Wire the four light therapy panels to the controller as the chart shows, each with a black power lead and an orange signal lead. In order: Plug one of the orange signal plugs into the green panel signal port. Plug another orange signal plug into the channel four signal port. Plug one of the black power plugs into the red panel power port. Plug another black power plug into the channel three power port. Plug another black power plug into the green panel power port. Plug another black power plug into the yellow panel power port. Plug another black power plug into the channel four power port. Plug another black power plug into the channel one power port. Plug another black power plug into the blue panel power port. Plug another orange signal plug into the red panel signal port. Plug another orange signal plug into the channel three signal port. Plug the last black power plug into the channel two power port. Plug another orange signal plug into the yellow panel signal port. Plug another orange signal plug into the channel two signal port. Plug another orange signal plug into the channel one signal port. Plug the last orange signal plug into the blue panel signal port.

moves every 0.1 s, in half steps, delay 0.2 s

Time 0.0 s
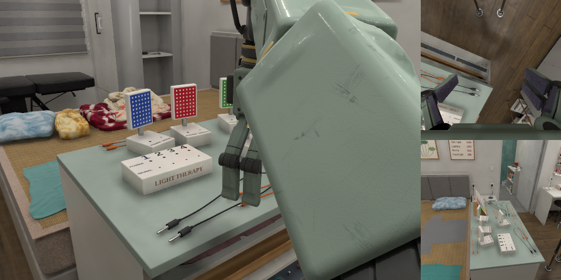C521 R515551351500600500453500412120e519522267

hold
B500499499
B501496498
B502492495
B503487493
B503483490
B504479488
B505475485
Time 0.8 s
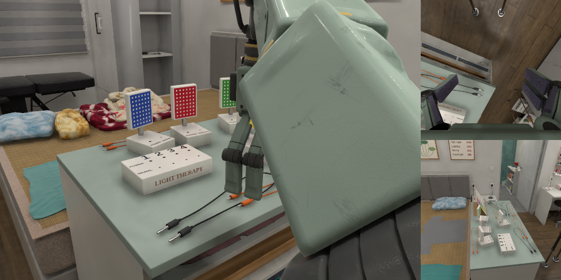C521 R516551356500600500452500412120e519522271

B506472484
B506469482
B507466480
B507464479
B508460477
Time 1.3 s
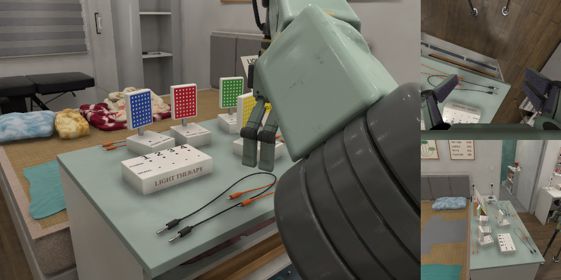C521 R524551375500600500447500415120e523522291

B508458476
B508458475
B508457474
B508455473
B509454474
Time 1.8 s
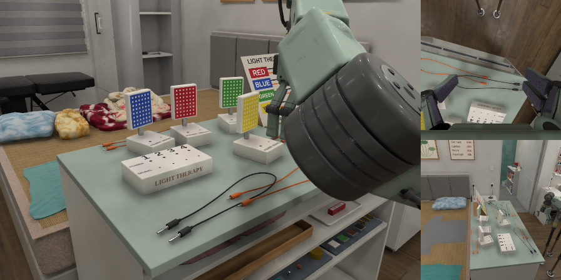C521 R539551405500600500440500420120e530522321

B509454473
B509455474
B508456474
B508458475
B508459476
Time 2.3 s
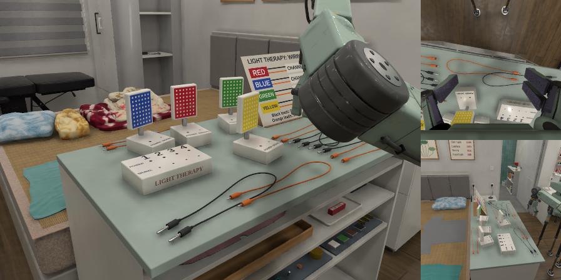C521 R559551437500600500432500426120e542522355

B508460477
B507462478
B507466480
B506468481
B506471483
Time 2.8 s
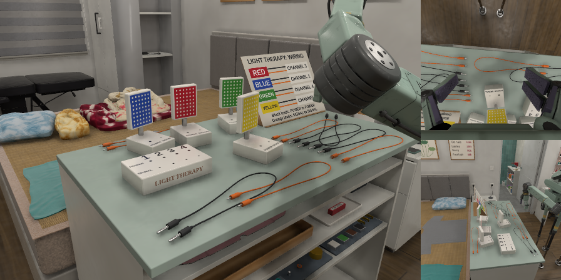C521 R579551464500600500426500433120e555522383

B505476486
B504480488
B503483490
B503487492
B502491495
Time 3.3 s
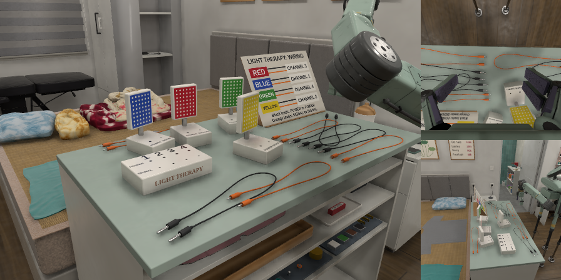C521 R594551481500600500422500437120e565522402

B501495497
hold
hold
hold
hold
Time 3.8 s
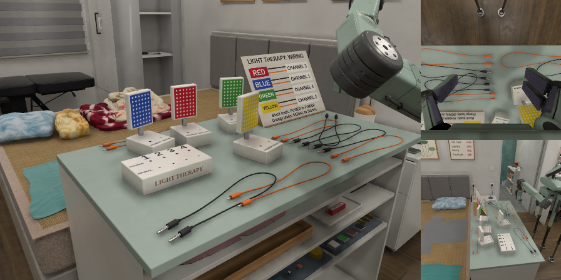C521 R599551486500600500421500439120e568522408

hold
R494484511500500500460
R485472523500498500460
R473480541500486500460
R460496552500472500460
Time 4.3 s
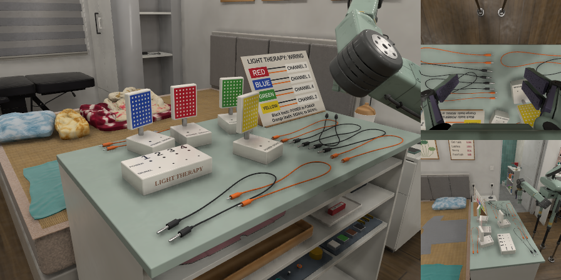C521 R598548488500600500421500438116e568521408

R455504554500466500460
R455508550500464500460e506482526
R456508547500462500460e508482525
R456508547501462502460e507486528
R454510548501462502460e504490531
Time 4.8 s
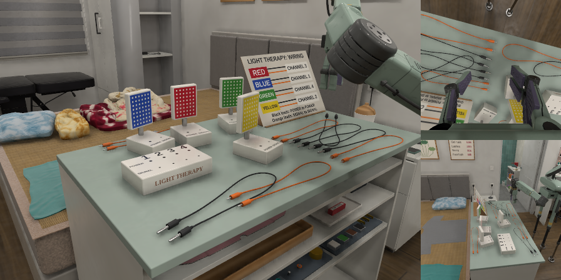C521 R587548500501600499440500420073e569517417

R454512548502464499466e504492531
R454514546503462501500e502494532
R454516546501462502500e503496535
R456518545501462502500e498506539
R454522548501462502500e490528545
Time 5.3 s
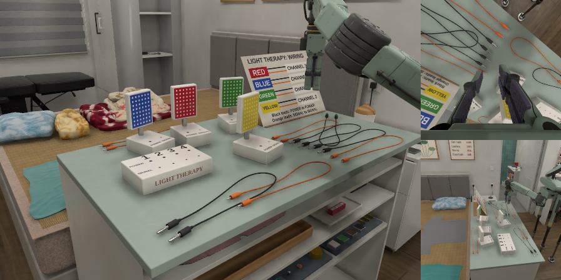C521 R575551513501600499471500404028e570514425

R457524545501464502500e489528543
R459530544501462504500
R463534543501462504500
R465542542501462504500
R467548537501464504500
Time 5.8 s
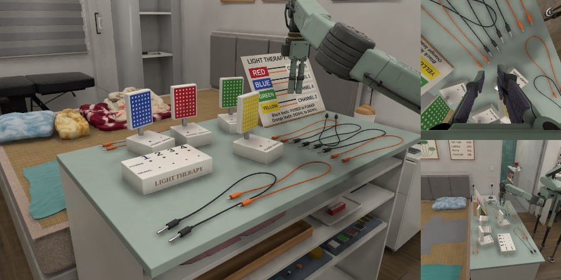C521 R564557525500600499505499400026e569518437

R472554533501462504500
R478558526500462504500
R485562521500464504500
R491564514500464504500
R495564509499464503500
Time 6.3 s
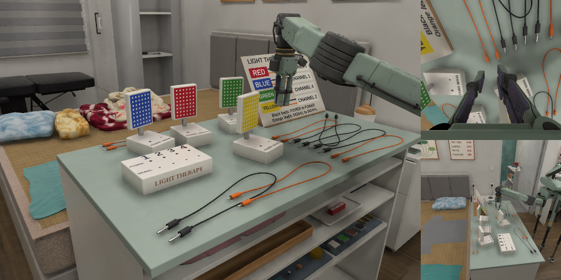C521 R556571533497600498539499408026e568523445

R498554505499472503500
R498536501501482502500
R500516500501490502500
hold
hold
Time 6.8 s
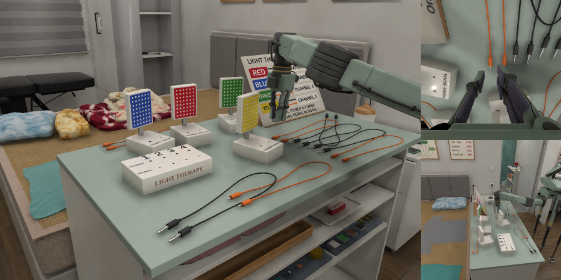C521 R555584535496600497561500420026e567528447

hold
R507528508500498500500
R517556515500496500500
R520568518501496497500
R516564513502496499500
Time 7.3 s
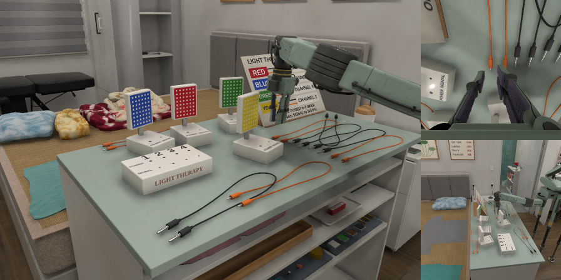C521 R556589536496600496562500422026e566529448

R509548507
R503530503
R500518500
R500514500
R500508500
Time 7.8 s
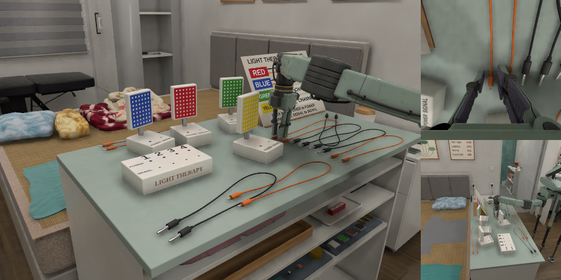C521 R559601538496600497564500423026e565535450

hold
R500504500500500500474
hold
hold
hold
hold
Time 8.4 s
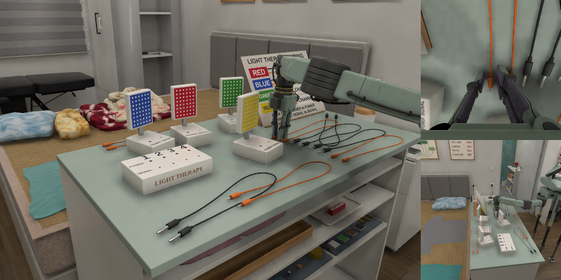C521 R559602538496600497564500423022e565536450

R498502501
hold
hold
hold
hold
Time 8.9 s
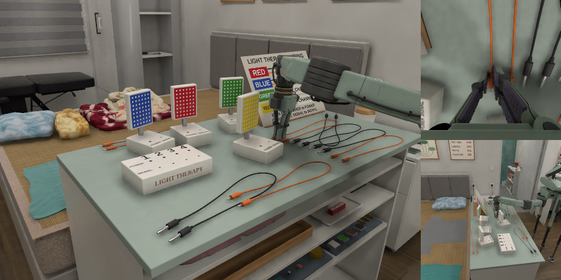C521 R559603538496600497564500423011e565536450

R498478501501494497500
R497452499504488494500
R497424497508482493500
R496412495511476489500
R491414495514472486500
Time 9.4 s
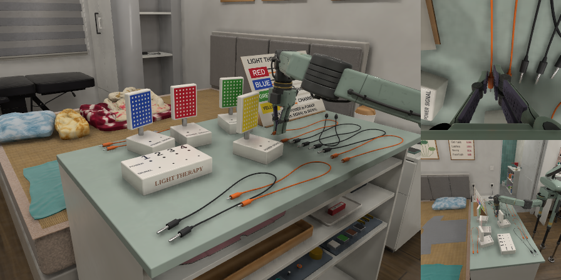C521 R558596538499600499568500427011e565534449

R489422494516468485500
R488428492516466485500
R487428490516466487500
R483432490519468488500
R480430488520468490500e493502455
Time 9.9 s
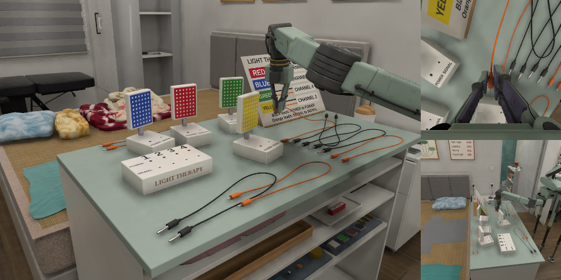C521 R556575536509599514586500449011e565528441

R478432487520468492500e493506455
R475434486519468493500
R471434486519468495500
R467432487522468496500
R462434485522466496500e503492458
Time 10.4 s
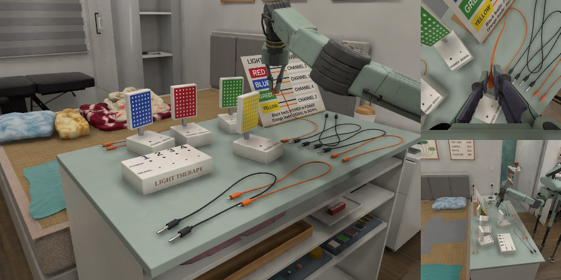C521 R550556533509594534597499476011e565526429

R458438486520468496500e498510467
R451442489522468500500e497508471
R445448496522466502500
R443466514522466502500
R447492536520468503500
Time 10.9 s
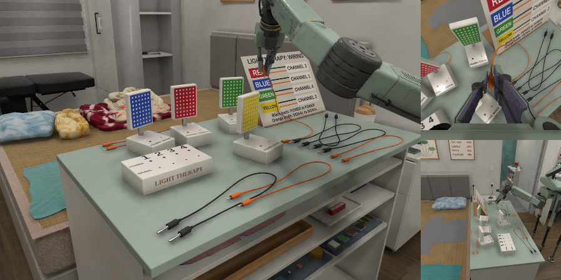C521 R539539530497584553600499507011e565525419

R463522553521466505500
R487544559522466506500
R502560559523466508500
R507564555521468509500
R507568551519468510500e491526514
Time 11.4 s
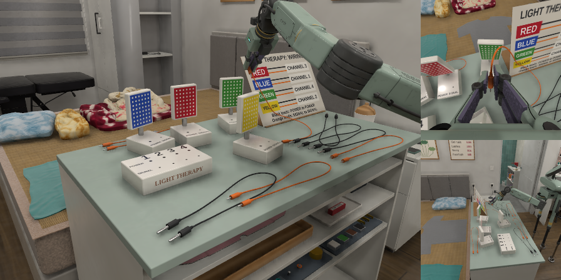C521 R529542541476573564593498537011e565525418

R506572549520468512500e487534527
R502576549520468512500e489532537
R499576546518468512500e489532549
R493580542517466515500
R487578537515468516500e493540563
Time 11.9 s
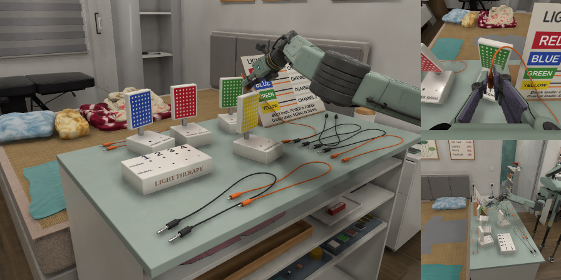C521 R530561554450557565578497562011e563531423

R485562527511474513500e497532553
R488542518508482510500e499528541
R492522507504490505500e499518520
Re500504506
hold
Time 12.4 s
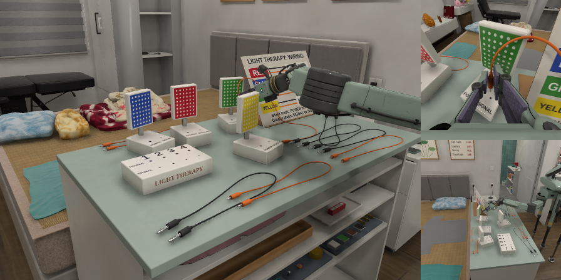C521 R526576562431544557562497578011e561540437

hold
hold
R504522500
R506542500
R504542500
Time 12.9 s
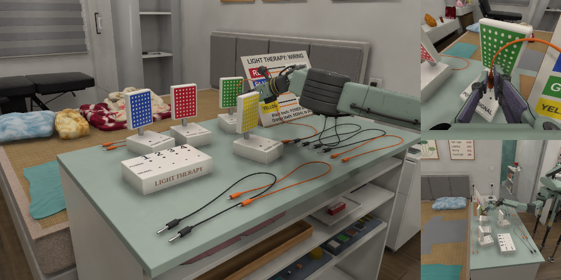C521 R526577562430544556562497579011e561541438

R502526499
R502514499
R500510500
R500510500
R502508499
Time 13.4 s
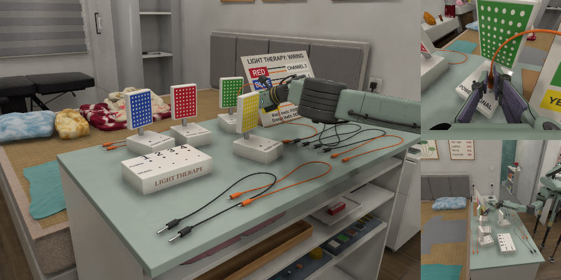C521 R527585562430544556562497579011e560545438

R509506494
R514506492
R515508490
R515510490
R510510492
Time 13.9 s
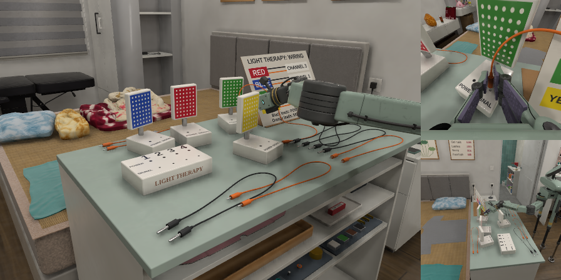C521 R528585561430543557562497579011e560547438

R507510495
R505512496
R506516498e500498500
R504520499
R504524499
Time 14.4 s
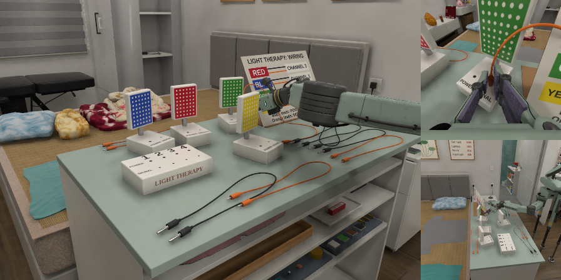C521 R530586560430543557562497579011e560547436

R504526499
R502528499
R500522500
R497520503
hold
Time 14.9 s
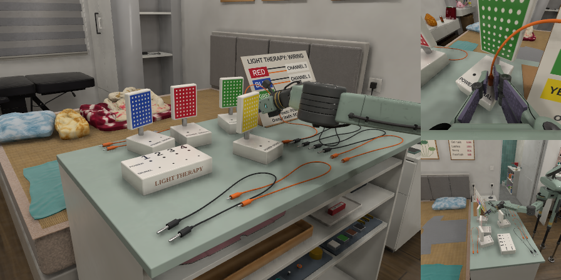C521 R530588559429542557562498579011e560548437

hold
hold
R498510501
R500504500499500496513
R502502499
hold
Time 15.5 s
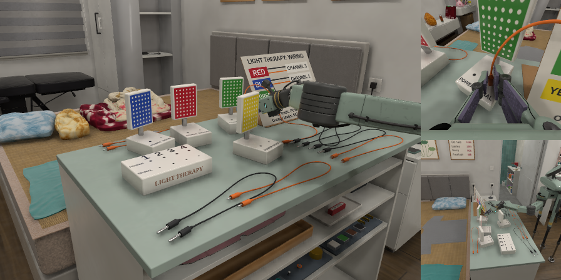C521 R530588560430543557562498579011e560547437

R500498500
R502496499
R515488488
R531478475
R544468463497506499500e501470465
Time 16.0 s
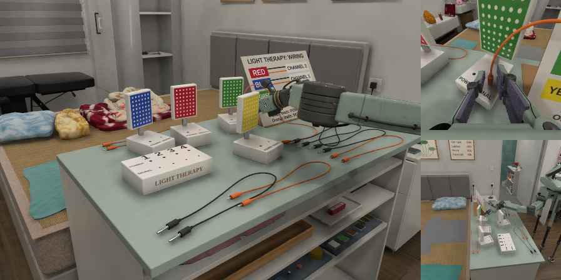C521 R530588560430544556562497579024e560547436

R549464461494514496503e503460454
R541466467490522491503e506454444
R530472477487528488503e508456445
R525474482486532486500e511458446
R526472483484534487500e513458452
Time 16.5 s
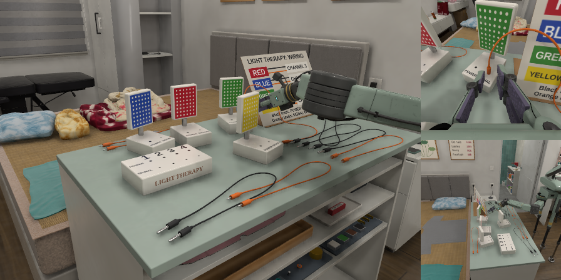C521 R540580551437548561569498573027e561539426

R525468482485534489500e513466456
R523468482485534489500e506492465
R519468484483534490500e503500475
R518468484482534492500e502498484
R518464486483536494500
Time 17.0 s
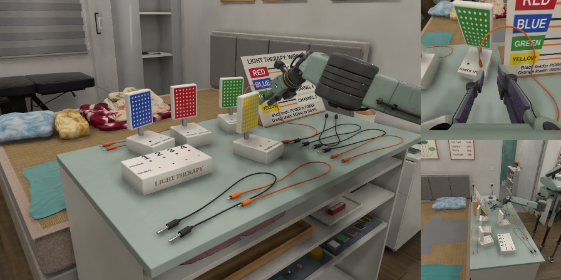C521 R547572546462563568587498550027e563531415

R516464487483534494500
R514464486481532495500
R514462486481534495500
R512464487481534497500
R509464486480534499500
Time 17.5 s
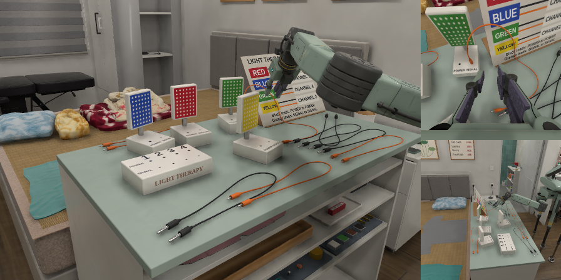C521 R552563542487576564598499521027e564530414

R506466483481534501500
R509470479481532501500
R512484471480532504500
R515502468480532504500
R515518468483532505500
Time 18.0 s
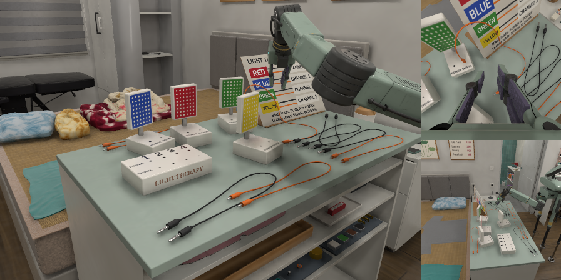C521 R554554538507586551599498490027e564529421

R515528473481534505500
R512534476481532507500
R512536480481532507500
R512540482482534509500
R509540486485532510500
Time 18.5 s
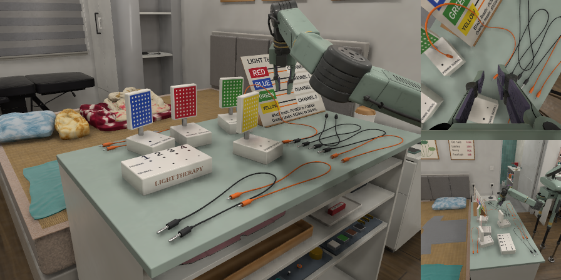C521 R558558530515593533592499461027e563529425

R508540488485532512500
R507540491485532512500
R503540492485532512500
R504542494486534514500
R502542493487534516500
